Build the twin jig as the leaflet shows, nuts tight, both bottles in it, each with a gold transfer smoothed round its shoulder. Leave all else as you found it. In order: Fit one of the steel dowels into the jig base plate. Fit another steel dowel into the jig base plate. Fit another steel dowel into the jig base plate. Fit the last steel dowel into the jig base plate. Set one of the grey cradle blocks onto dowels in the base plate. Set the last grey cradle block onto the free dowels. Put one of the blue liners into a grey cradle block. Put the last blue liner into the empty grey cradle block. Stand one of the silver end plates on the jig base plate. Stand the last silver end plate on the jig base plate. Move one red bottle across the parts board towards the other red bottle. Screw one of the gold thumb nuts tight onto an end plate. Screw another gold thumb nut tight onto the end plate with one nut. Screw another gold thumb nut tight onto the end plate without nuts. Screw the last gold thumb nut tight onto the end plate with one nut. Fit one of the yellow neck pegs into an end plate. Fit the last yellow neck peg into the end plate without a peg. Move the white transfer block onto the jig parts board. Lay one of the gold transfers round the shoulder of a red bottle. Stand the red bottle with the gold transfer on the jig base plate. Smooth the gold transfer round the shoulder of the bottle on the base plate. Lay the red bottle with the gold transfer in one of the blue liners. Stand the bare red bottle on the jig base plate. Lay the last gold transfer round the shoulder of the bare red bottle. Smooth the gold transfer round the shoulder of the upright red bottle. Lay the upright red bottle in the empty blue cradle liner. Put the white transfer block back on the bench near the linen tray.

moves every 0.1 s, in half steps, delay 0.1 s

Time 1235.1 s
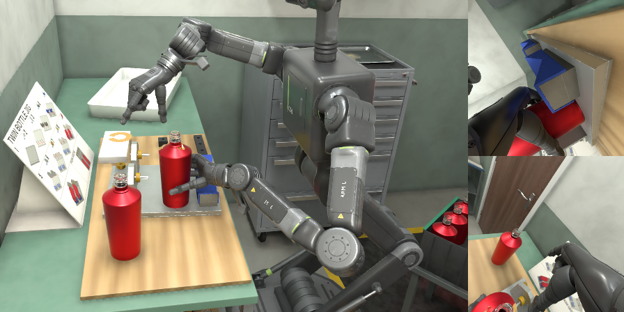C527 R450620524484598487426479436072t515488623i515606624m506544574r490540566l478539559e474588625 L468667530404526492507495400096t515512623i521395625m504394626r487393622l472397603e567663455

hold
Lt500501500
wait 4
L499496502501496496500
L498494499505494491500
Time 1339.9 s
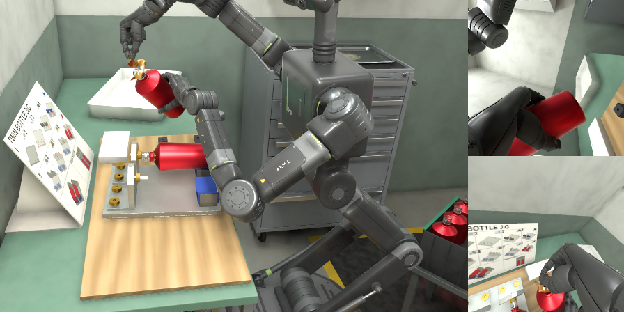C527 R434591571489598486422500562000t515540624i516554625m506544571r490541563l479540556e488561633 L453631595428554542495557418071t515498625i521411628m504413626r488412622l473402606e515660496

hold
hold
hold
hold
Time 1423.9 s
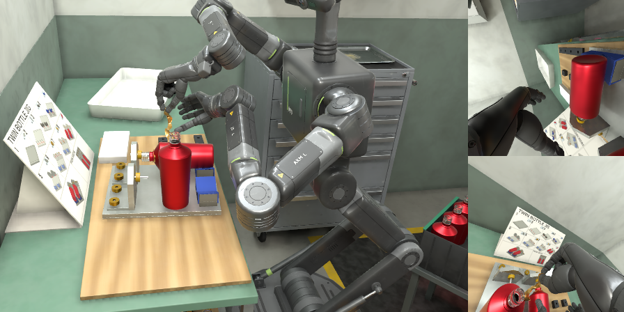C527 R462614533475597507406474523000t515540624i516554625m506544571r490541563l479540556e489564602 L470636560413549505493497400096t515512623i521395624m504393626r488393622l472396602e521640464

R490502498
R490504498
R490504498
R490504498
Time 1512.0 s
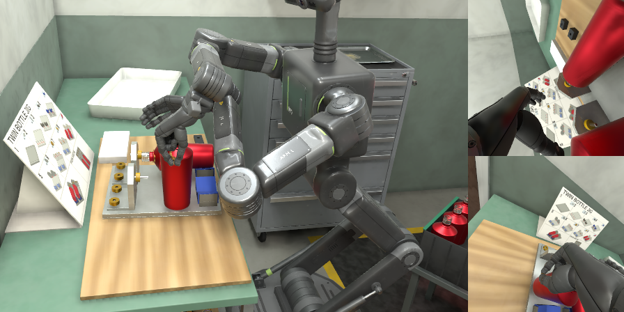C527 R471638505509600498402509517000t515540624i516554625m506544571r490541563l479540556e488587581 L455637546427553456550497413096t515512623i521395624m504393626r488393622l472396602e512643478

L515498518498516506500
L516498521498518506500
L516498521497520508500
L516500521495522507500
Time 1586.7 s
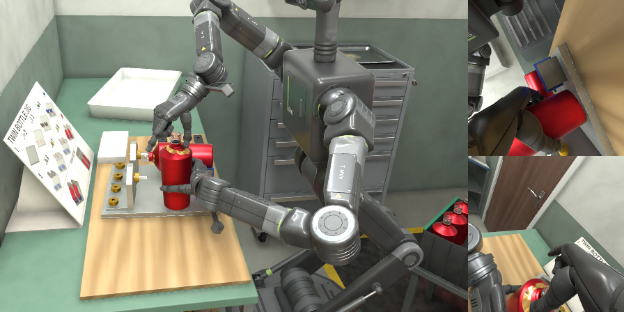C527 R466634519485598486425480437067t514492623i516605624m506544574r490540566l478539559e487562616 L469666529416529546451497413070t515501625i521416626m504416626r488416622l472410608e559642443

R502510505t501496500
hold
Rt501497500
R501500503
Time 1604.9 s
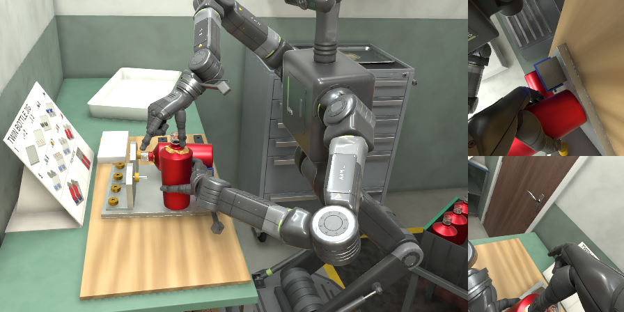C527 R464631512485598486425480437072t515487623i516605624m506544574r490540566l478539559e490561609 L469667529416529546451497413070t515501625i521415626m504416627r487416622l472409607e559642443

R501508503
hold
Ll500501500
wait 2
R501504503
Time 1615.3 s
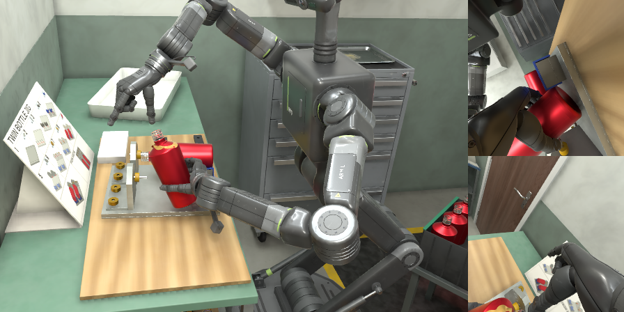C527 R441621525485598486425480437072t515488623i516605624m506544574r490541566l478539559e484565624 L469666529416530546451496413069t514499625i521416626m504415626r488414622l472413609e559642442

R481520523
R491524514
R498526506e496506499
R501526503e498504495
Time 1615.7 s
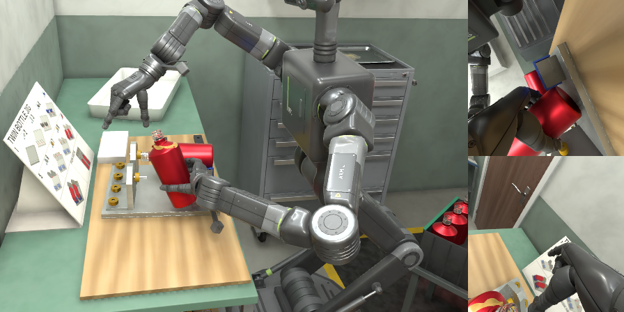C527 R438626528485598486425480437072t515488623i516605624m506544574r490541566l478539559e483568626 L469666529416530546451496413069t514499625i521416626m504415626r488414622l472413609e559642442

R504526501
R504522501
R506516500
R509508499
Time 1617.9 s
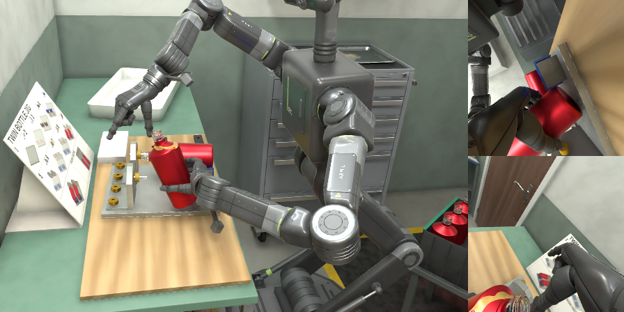C527 R441631526485598486425480437072t514488623i516605624m506544574r490540566l478539559e482569624 L469666529416530546451496413069t516501625i520416626m504416626r487415622l473414609e559642442

R511494498
R511494498
R511494498t502499500
R511494498 Lt499472500i500514499l500502501
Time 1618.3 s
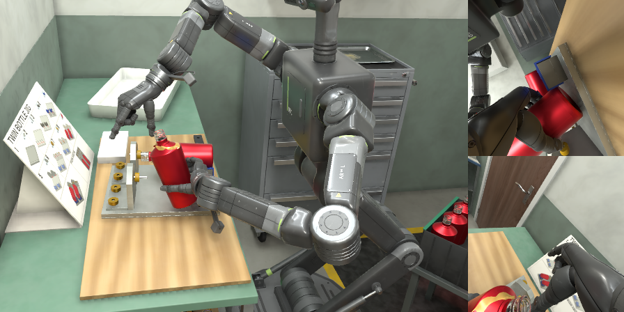C527 R443630525485598486426480436071t514488623i516605624m506544574r490540566l478539559e483568624 L469666529416529546451496413069t516501625i520416626m504416626r488415622l473414609e559642442

R511494498t503499500
R509496499
Lt498472500l500501500
R504498501t504499500
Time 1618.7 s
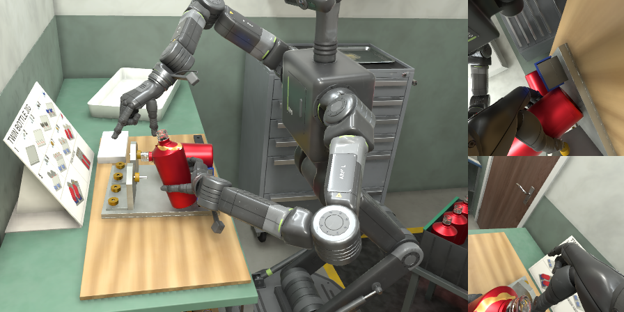C527 R444630525485598486426480436071t514488623i516605624m506544574r490541566l478539559e483568623 L469666529416529546451496413069t516501625i521416626m504416626r488415622l473414609e559642442

hold
Rt504498500
hold
hold
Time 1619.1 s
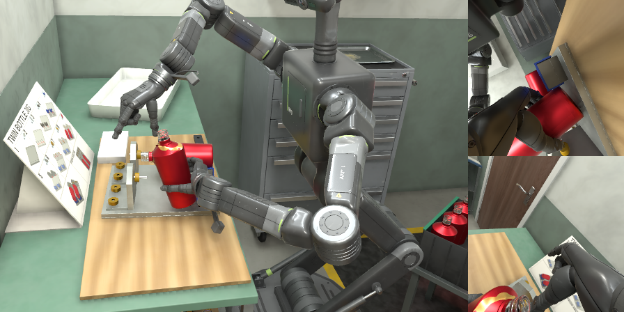C527 R444630525485598486426480436072t516488623i516605624m506544574r490541566l478539559e483568623 L469666529416529546451496413069t516500625i521416626m504416626r488415622l473414609e559642442

Rt502499500
hold
Lt497472500
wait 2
Rt502499500
hold
R506496502
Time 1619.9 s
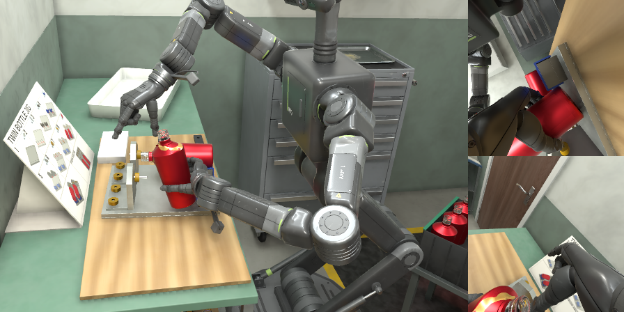C527 R444630525485598486426480436072t515487623i516605624m506544574r490540566l478539559e483568623 L469666529416529546451496413069t516500625i521416626m504416626r488415622l473414609e559642442

R509496499
R511494498
R514494497t502499500
R514494497 Lt496472500m501509499r500506500l500502501
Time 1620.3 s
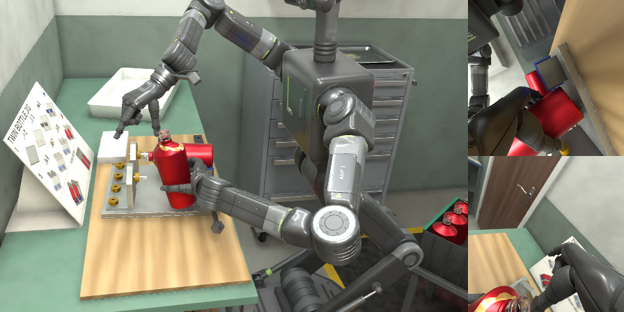C527 R446629524485598486426480436072t515488623i516605624m506544574r490541566l478539559e483567623 L469666529416529546451496413069t516500625i521416626m504416626r488415622l473413609e559642442

R511494498e507490492
R511496498
R513496498
R514494497t502499500
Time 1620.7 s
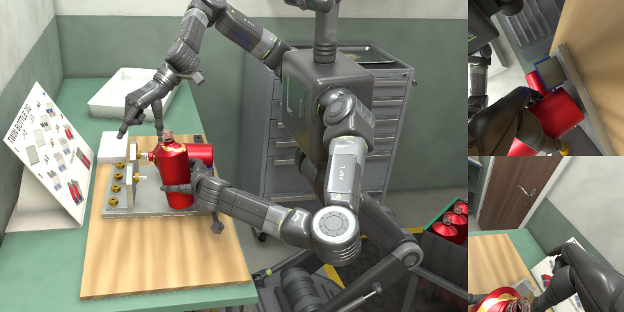C527 R448629523485598486426480436072t515488623i516605624m506544574r490540566l478539559e485565622 L469666529416529546451496413070t516500625i521416626m504416626r488415622l473413609e559642442

R514496497
R514496497t502499500
R513496498
R511496498t503499500
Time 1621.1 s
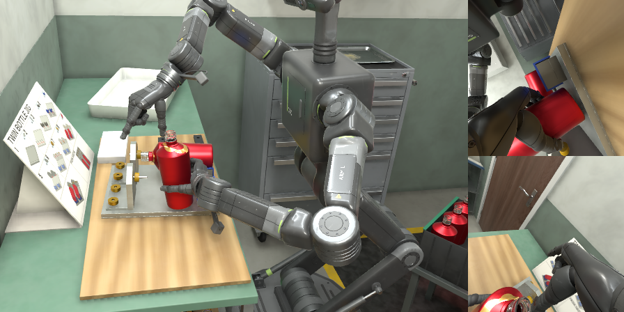C527 R450628522485598486426479436071t514488623i516605624m506544574r490541566l478539559e485565621 L469666529416528546451496413070t516501625i521416626m504416626r488416622l474412609e559643442

R511496498
R511498498t504498500 Li500515499l498503501
hold
hold
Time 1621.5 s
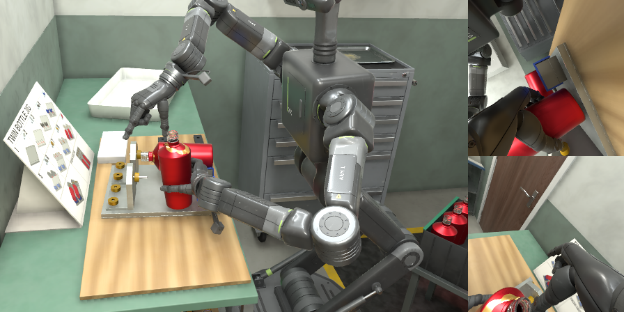C527 R452628521485598486426479436071t514488623i516605624m506544574r490540566l478539559e485564620 L469666529416528546451496413070t516501625i521416626m504416626r487416622l473411609e559643442

Rt505498500
hold
hold
hold
hold
Lt494472500l498504501
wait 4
R506498502t505498499
R508498501
R509498499
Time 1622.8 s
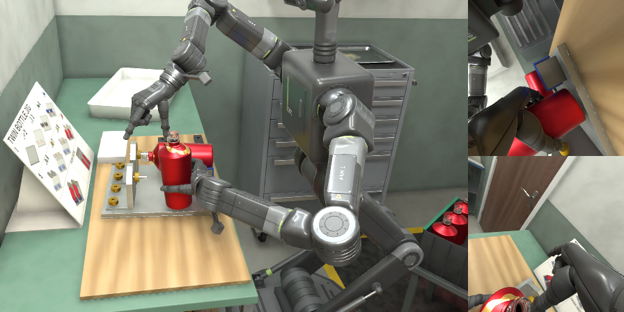C527 R452628521485598486426479436072t515488623i516605624m506544574r490540566l478539559e485564620 L469666529416528546451496413070t516501625i521416626m504416626r487416622l473412609e559643442

R509498499
hold
hold
Rt506498500 Lt494472499i501514498r501505500l497505501
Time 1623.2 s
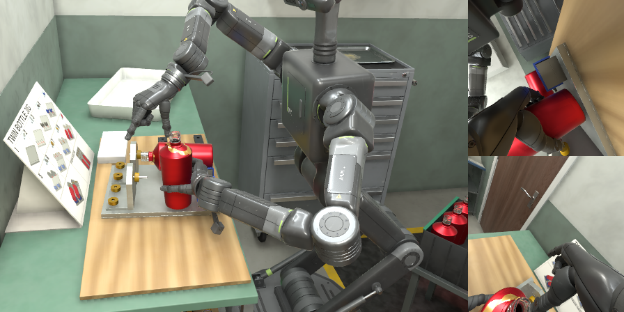C527 R453628520485598486426479436072t515488623i516605624m506544574r490541566l478539559e485564620 L469666529416528546451496413070t516501625i521416626m504416626r487416622l473411609e560643442

hold
hold
Rt505498499 L499496502
Rt504498499 L499498502l498505501
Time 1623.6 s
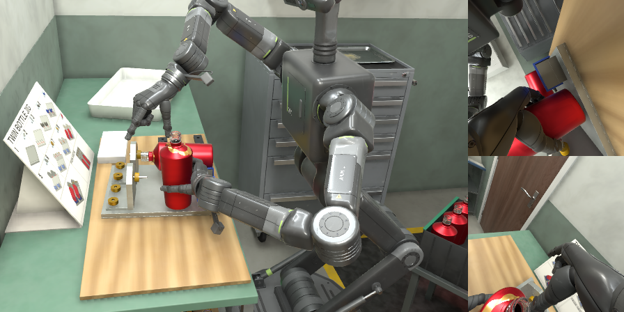C527 R453628520485598486426479436072t517488623i516605624m506544574r490540566l478539559e486564620 L469666529416528546451496413069t516501624i521416626m504417626r488417622l472412609e560643442

L501500503
Rt505498499 L501502503
Rt504498499
Rt503497499
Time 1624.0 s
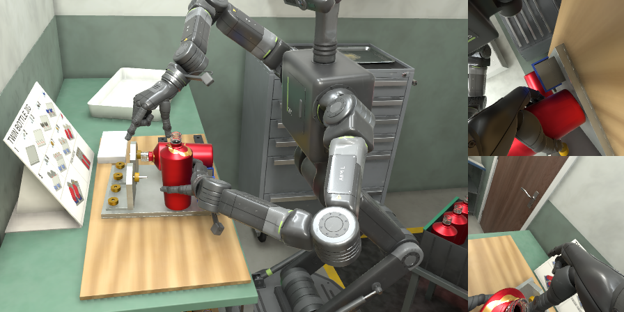C527 R453628520485598486426479436072t517488623i516605624m506544574r490541566l478539559e486564619 L469667529416528546451496413069t515501624i521417626m504417626r488417622l472413608e559643443

Lt494471500l499506501
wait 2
Lt497451494i499523497m501513497r500507499l498507502
Rt503498499 Lt499440488i499530494m501517496r500509499l498508502
Lt500438485i499533492m501520495
Lt500437483r501509499
Li499534492
Lt500438483m500520495
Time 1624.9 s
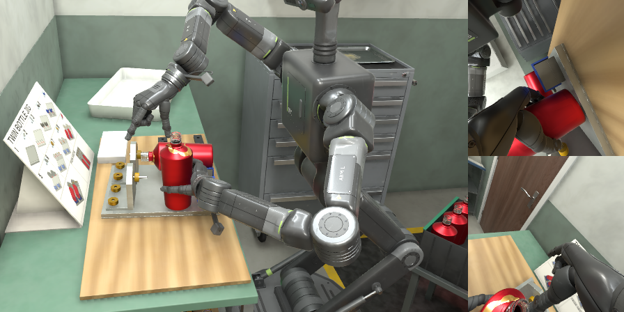C527 R453628520485598486426479436071t517488623i516605624m506544574r490540566l478539559e486564619 L469667529416528546451496413067t516499624i521417626m505417626r488417622l472413609e559643443

hold
R503496503t502497499
R501490503
R501482504t502496499 Ll500508501
R498472506
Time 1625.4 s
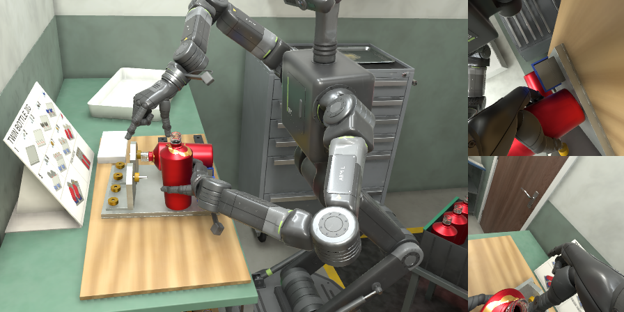C527 R453627520485598486426479436072t516488623i516605624m506544574r490540566l478539559e486564620 L469667529416528546451496413067t516499624i520416626m504417626r488417622l472413609e559643443

R496464505t504496499
R489462502t503498499 Lm501521495l500508502
R479466499t497502501e504494495
R474478497e501500492
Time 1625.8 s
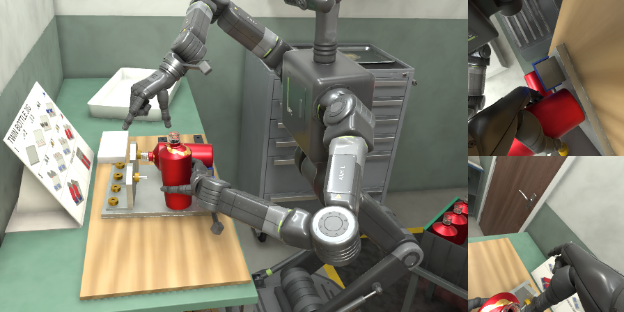C527 R451620520485598486425480437075t519485622i516605624m506544574r490541566l478539559e487562620 L469667529416529546451496413067t516499624i520416626m504417626r488417622l471413609e559643443

R474490497t496503501e496506492 Lt499438483r500509499l502507501
R483498500e496506494
hold
hold
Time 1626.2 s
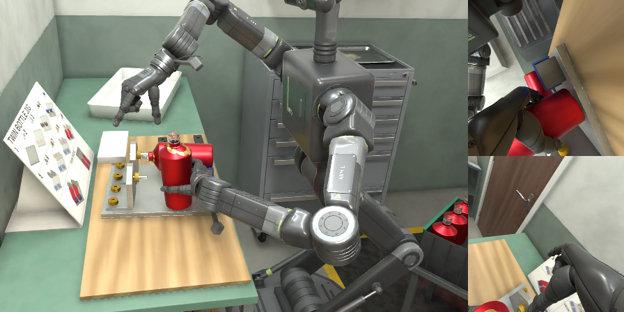C527 R447619519485598486425480437072t515488623i516605624m506544574r490541566l478539559e486563619 L469667529416529546451496413067t516499624i520416626m504417626r487417622l472413609e559643443

hold
hold
hold
hold
hold
hold
Lt499438483l502508501
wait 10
Lt498438483r501510499l502509502
hold
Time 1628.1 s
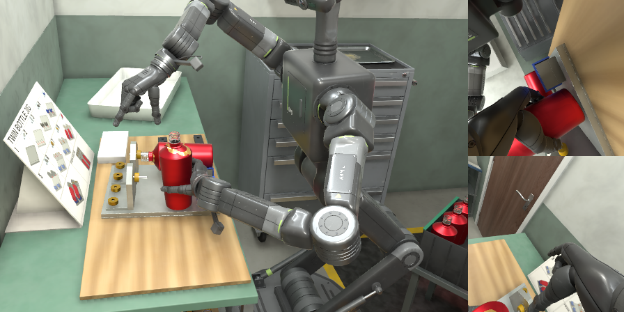C527 R447619519485598486425480437072t515488623i516605624m506544574r490541566l478539559e486563619 L469667529416529546451496413067t516499624i520416626m504417626r487417622l472413608e559643443

hold
Li500534492l502508501
hold
hold
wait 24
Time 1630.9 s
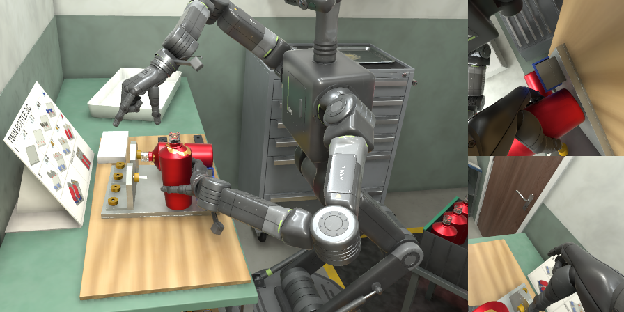C527 R447619519485598486425480437072t515488623i516605624m506544574r490541566l478539559e486563619 L469667529416529546451496413067t516499624i521416626m504417626r488417622l472413609e559643443

hold
hold
hold
hold
Ll502509502
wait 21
L501500503t496441485i500532493m500519495r501509499l502508502
Lt494448490i501528495m500517496r501508499
Lt493457494i501524497m501514497r501507499l503508501
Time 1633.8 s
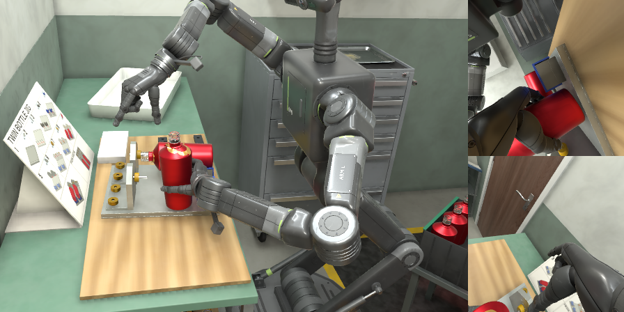C527 R447619519485598486425480437072t515488623i516605624m506544574r490540566l478539559e486563619 L469667529416529546451496413068t515499624i521416626m504417626r488417622l472412609e559643443

Lt492465497i501519498m501512498r500506499l503508502
Lt493474499i500514499m500509498r500505499l501506501
Lt494477500i500511499r500504500
Lt496479500i500509499m500508499l500505501
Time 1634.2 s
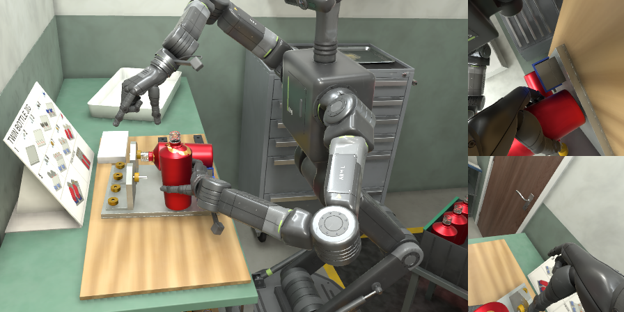C527 R447619519485598486425480437072t515488623i516605624m506544574r490540566l478539559e486563619 L469667529416529546451496413069t513502624i522417626m504418626r488417622l473412609e559643443

Lt497460497i499519497m501512498r500506500l500506501
Lt501439487i499530494m501518496r501509499l500507502
L501500503t502436484i499532492m500520495l500508502
Lr501510499
Lt502436483l501508502
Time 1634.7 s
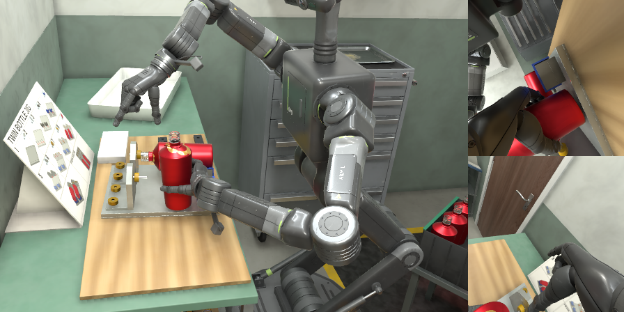C527 R447619519485598486425480437072t515488623i516605624m506544574r490541566l478539559e486563619 L469667529416529546451496413067t513500624i521418626m504418626r488417622l472412609e559643443

Ll502508501
Lt502437483i500533492m501520495
hold
L501502503
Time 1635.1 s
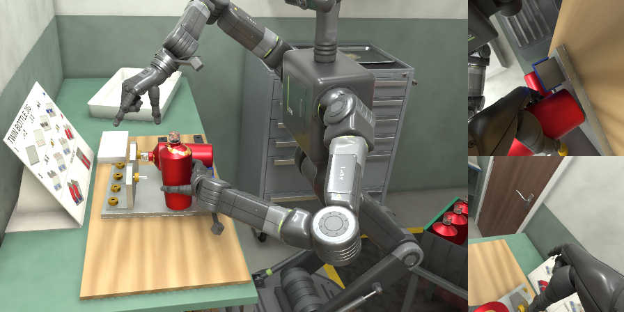C527 R447619520485598486425480437072t515488623i516605624m506544574r490541566l478539559e486563619 L469667529416529546451496413067t514499624i521417626m504417626r488417622l472413608e559643443

L499504502
hold
L501504503
hold
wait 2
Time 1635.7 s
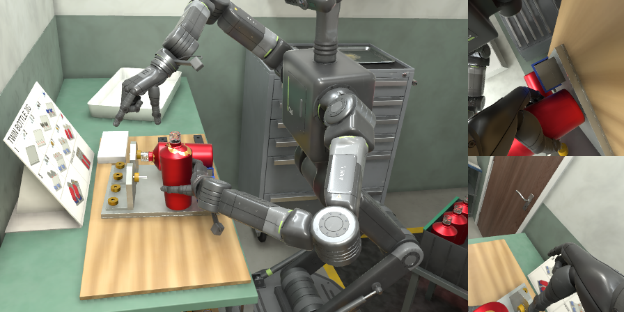C527 R447619520485598486425480437072t515488623i516605624m506544574r490540566l478539559e486563619 L469667529416529546451496413067t514500624i521417626m504418626r487417621l472413609e559643443

Lt503437483r500510498l501509502
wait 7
R514508503
R525518503
R523526502
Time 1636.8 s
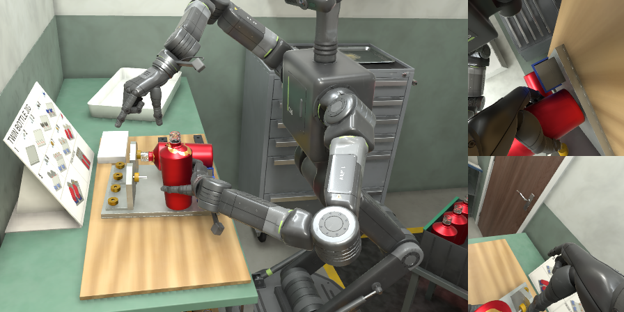C527 R449621520485598486425479437072t515488623i516605624m506544574r490540566l478539559e486563619 L469667529416529546451496413067t514500624i521417626m504418626r487417621l472413609e559643443

R512530502
R504530501
R502526501
R502522501
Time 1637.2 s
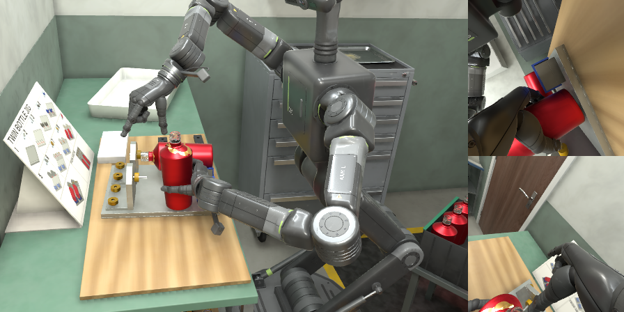C527 R451627519485598486425479437072t515488623i516605624m506544574r490541566l478539559e485565619 L469667529416529546451496413067t514500624i521417626m504418626r487417621l472413609e559643443

R501518503
R501516503e499502496
R501516503
Lt504437483r501510499l502509502
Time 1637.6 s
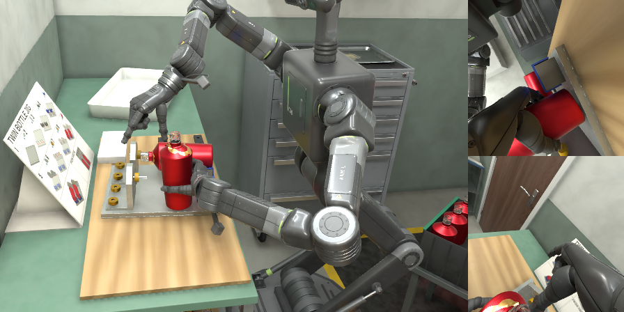C527 R451631519485598486425480437072t515488623i516605624m506544574r490541566l478539559e485566618 L469667529416529546451496413067t514500624i521417626m504418626r487417621l472413609e559643443

R501502503
hold
hold
Li499534492l503508501
R499498502
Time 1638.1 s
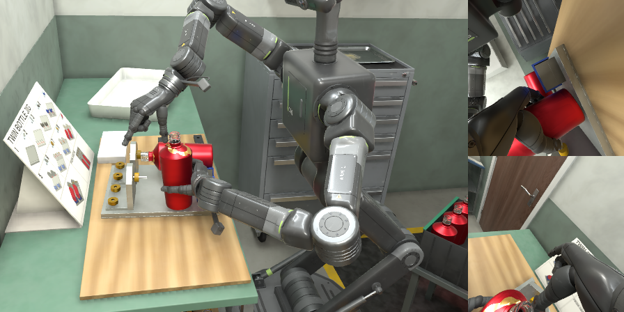C527 R451632519485598486425479437072t515488623i516605624m506544574r490540566l478539559e484566618 L469667529416528546451496413067t515499624i521417626m504418626r487417622l472413609e559643443

R497498501
hold
R499498502
hold
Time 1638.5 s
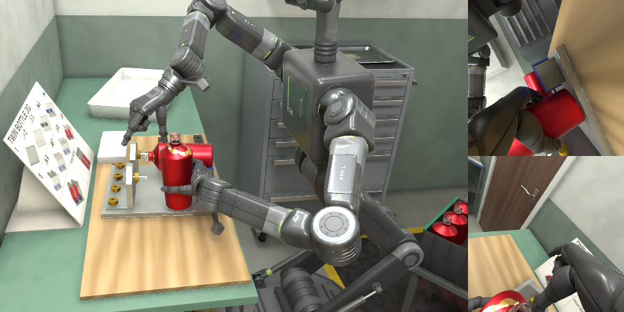C527 R451631519485598486425480437072t515488623i516605624m506544574r490541566l478539559e484566618 L469667529416529546451496413067t515499624i520417626m503417626r487417622l472413609e559643443

hold
R499506502
R499512502
R501516503
R501514503
hold
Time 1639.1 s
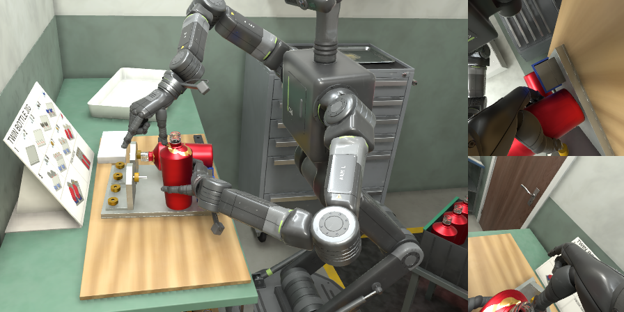C527 R451634519485598486425480437072t515488623i516605624m506544574r490540566l478539559e483568617 L469667529416529546451496413067t515499624i520417626m503417626r487417622l472413609e559643443

Lt502437483m501521494l501508502
R501502504t501500500
R499502508
R500502511
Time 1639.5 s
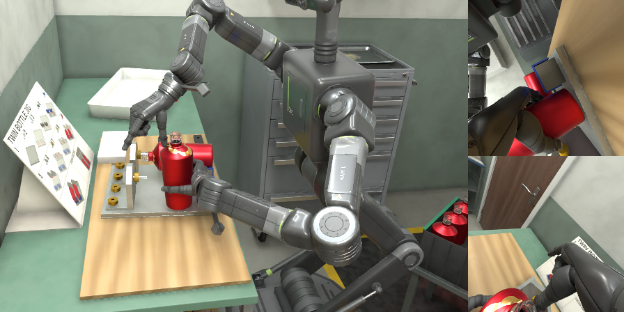C527 R451635520485598486425480437071t514489623i516605624m506544574r490541566l478539559e483568618 L469667529416528546451496413067t515499624i520417626m503417626r487417622l472413609e559643443

R501500509t502499500
R501500509
R503500510t502498499
R503500510
